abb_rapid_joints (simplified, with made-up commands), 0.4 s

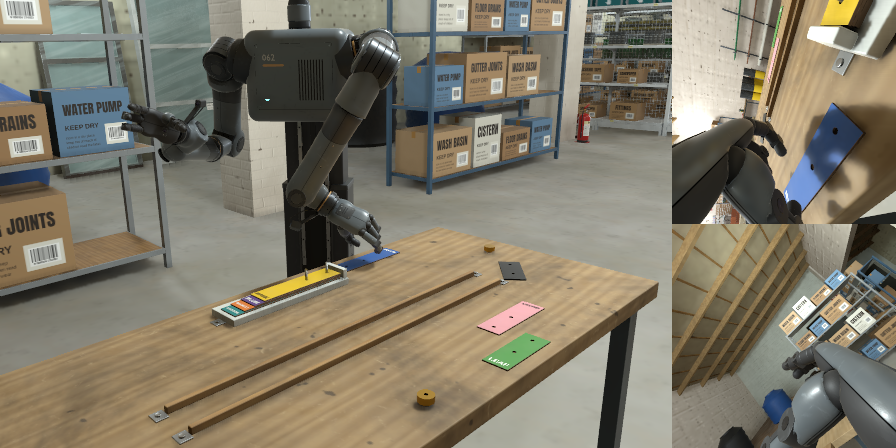R joints -33 14 2 132 -130 -7 -140, 473 -230 364, 86 51 6, 45 -81 36, 96, tips 17 -13 122, 29 106 123, 6 107 125, -18 107 121. L joints 87 28 -131 95 -94 86 -46, 318 231 34, -50 37 -79, -51 -86 -8, 36, tips 17 -10 113, 27 -82 114, 6 -44 75, -13 -40 66. Torso joints 801. Base. Camera 1753 457 525, -94 -20 -28, -20 98 -2
T_ROB_R: MoveAbsJ [-32.7,13.6,2.5,132.1,-130.4,-6.5,-139.8], v10, fine, tool0;
T_ROB_R: g_MoveTo 96.0;
T_ROB_R: Set_thumb [16.8,-12.7,121.9];
T_ROB_R: Set_index [29.1,106.0,123.5];
T_ROB_R: Set_middle [5.6,107.0,124.6];
T_ROB_R: Set_ring [-18.0,106.8,121.1];
T_ROB_L: MoveAbsJ [86.8,27.8,-130.9,95.5,-94.3,86.4,-46.0], v10, fine, tool0;
T_ROB_L: g_MoveTo 35.9;
T_ROB_L: Set_thumb [16.9,-10.5,113.1];
T_ROB_L: Set_index [27.0,-81.7,114.3];
T_ROB_L: Set_middle [5.6,-44.1,74.7];
T_ROB_L: Set_ring [-13.1,-40.3,66.4];
Set_torso [801.4];
Set_base [0.0,0.0,0.0];

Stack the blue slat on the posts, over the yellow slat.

T_ROB_R: MoveAbsJ [-32.8,13.7,2.5,132.0,-130.4,-6.6,-139.7], v10, fine, tool0;
T_ROB_L: MoveAbsJ [82.3,27.6,-129.7,92.5,-97.6,87.0,-46.0], v60, fine, tool0;
T_ROB_L: Set_thumb [17.0,-10.4,113.1];
T_ROB_L: Set_index [26.7,-81.7,114.4];
T_ROB_L: Set_middle [5.6,-44.1,74.8];
T_ROB_L: Set_ring [-13.3,-40.3,66.5];
